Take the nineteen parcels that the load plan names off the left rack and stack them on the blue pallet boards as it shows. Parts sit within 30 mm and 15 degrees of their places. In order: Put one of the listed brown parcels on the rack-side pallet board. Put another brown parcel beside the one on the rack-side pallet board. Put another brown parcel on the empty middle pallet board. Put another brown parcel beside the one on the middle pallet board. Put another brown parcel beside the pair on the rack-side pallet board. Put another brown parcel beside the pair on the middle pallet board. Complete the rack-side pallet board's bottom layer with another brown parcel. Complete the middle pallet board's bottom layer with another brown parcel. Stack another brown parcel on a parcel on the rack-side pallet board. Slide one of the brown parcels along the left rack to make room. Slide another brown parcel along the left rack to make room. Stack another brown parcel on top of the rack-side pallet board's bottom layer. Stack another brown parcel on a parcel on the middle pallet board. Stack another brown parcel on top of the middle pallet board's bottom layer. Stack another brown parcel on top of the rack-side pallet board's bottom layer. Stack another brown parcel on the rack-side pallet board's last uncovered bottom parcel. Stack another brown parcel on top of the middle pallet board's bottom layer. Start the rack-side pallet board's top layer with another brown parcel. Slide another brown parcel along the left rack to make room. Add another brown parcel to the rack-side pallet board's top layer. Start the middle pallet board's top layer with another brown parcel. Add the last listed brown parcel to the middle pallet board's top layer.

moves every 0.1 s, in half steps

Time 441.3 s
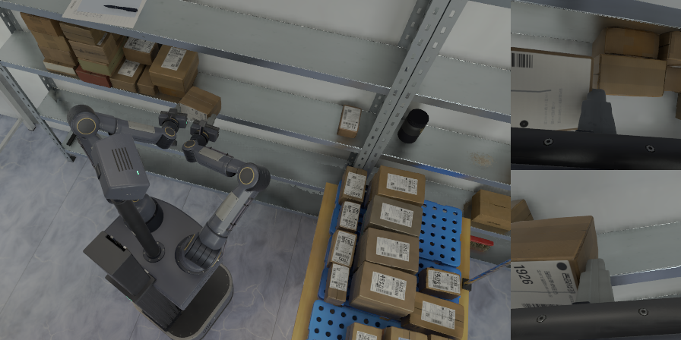C561 R466856510530525592595504468000e507815413 L428856523510534593401499511000e361789452

B507498489
B506498491
B505499493
B503499496
hold
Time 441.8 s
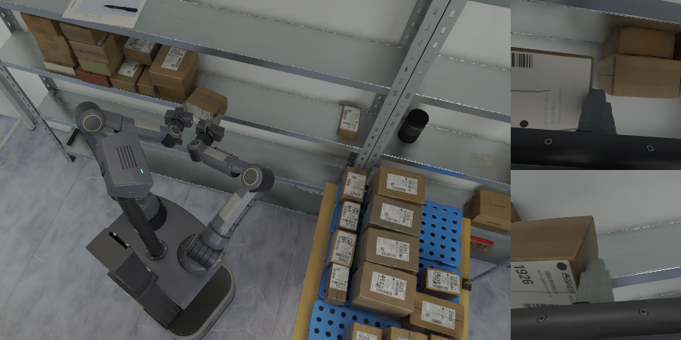C561 R472856511533525591594504465000e511815412 L433856524512534593401499513000e365789455

B501499498
B502499497
B504499494
B506499492
B507498490
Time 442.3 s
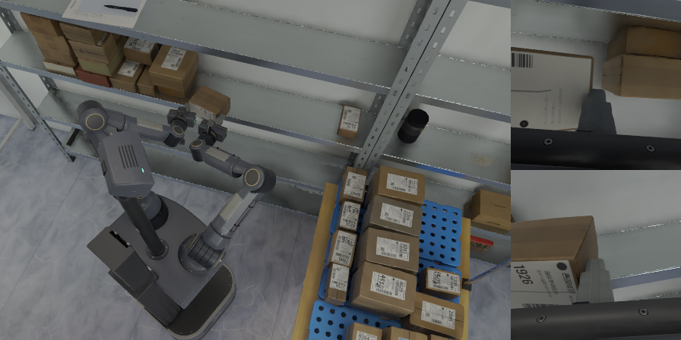C561 R475856511534525591593504464000e512815412 L437856525514534593401499515000e368789457

B508498489
B509497487
B510497485
B510497485
B510497484
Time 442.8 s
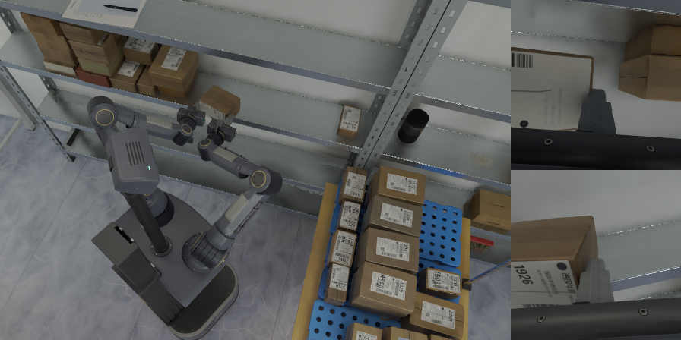C561 R486856510539525589591504459000e518815410 L449856526518534592402499520000e375789462

B510497485
B510497485
B509497487
B508497488
B507498490
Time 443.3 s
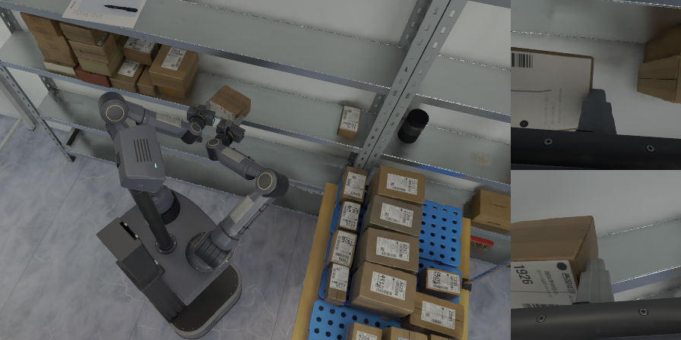C561 R496856509543525587589504455000e523815407 L460856527523534591403499525000e383789466

B506499491
B504499493
hold
B501499498
B502500498
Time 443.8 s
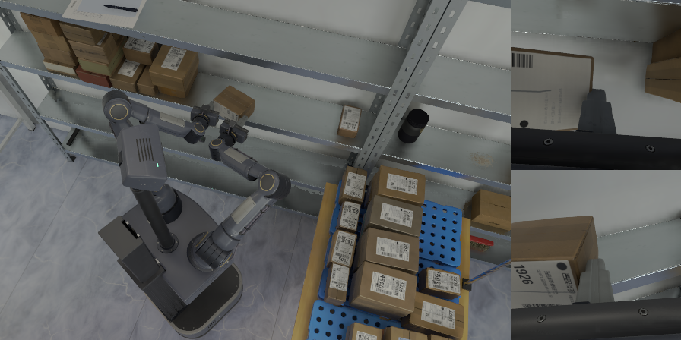C561 R499856509544525586588504453000e525815406 L463856527524534591404499526000e387789468

B503499496
B504499494
B506498492
B507498490
B508498488
